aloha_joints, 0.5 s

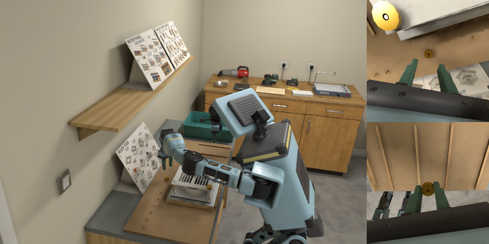R joints 124 61 -78 119 102 -104 -138, 422 -283 180, 0 1 -100, 32 -95 -1, 25. L joints 123 2 -93 51 96 -92 26, 620 26 115, 0 1 -100, 39 92 1, 43. Torso joints 406. Base. Camera -16 1490 1141, 31 -85 -42, -94 -35 2
[2.143, 0.041, -1.627, 0.897, 1.679, -1.603, 0.450, 0.39, 2.159, 1.059, -1.362, 2.082, 1.786, -1.807, -2.407, 0.23, 0.406, 0.000, 0.000, 0.000]

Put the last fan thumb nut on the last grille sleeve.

[2.027, 0.038, -1.690, 0.894, 1.627, -1.477, 0.450, 0.39, 2.160, 1.059, -1.362, 2.081, 1.787, -1.808, -2.407, 0.00, 0.406, 0.000, 0.000, 0.000]
